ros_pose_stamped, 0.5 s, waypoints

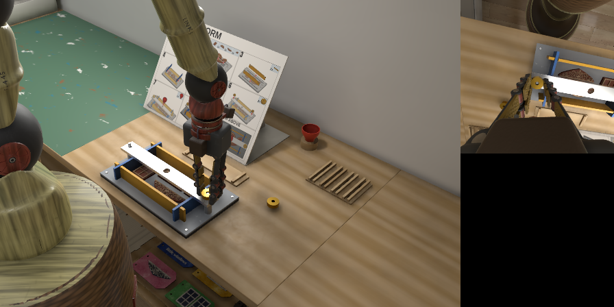R 360 216 78, 0 0 -100, -82 57 0, 26. Base. Camera 319 -649 834, 8 79 -60, 100 -10 1
pose: {position: {x: 0.3604, y: 0.2165, z: 0.0780}, orientation: {x: 0.465, y: -0.885, z: -0.002, w: 0.001}}
gripper: {position: 0.0264}
base: {forward: 0.0000, left: 0.0000, turn_left: 0.000}

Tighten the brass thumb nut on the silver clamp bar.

pose: {position: {x: 0.3582, y: 0.2147, z: 0.0800}, orientation: {x: 0.464, y: -0.886, z: -0.001, w: 0.004}}
gripper: {position: 0.0366}
base: {forward: 0.0001, left: 0.0000, turn_left: 0.000}
